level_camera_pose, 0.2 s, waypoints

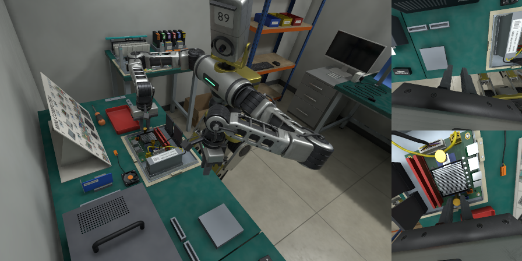R -153 687 791, 0 100 0, -88 0 -48, 17. L 104 558 471, -1 100 0, -21 0 98, 21. Base. Camera 777, 8 64 76, 99 -13 0
R462672448500600500412500452017 L526640368499600500479500598021 B500500500

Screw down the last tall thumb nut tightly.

R462672448500600500400500499009
